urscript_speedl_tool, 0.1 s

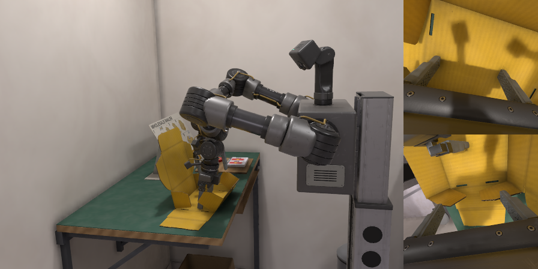R 26 456 1539, 19 98 -5, -94 19 29, 105. L -10 536 1389, -17 98 5, 30 0 95, 109. Base. Camera 553, -1 20 98, 100 4 0

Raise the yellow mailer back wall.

speedl(in_tool([0.001, 0.010, 0.016, -0.24, 0.01, 0.00]), a=5) # right
rq_move(36) # right
speedl(in_tool([0.000, 0.000, 0.000, 0.00, 0.00, 0.00]), a=5) # left
rq_move(0) # left
set_base([0.000, 0.000, 0.00])
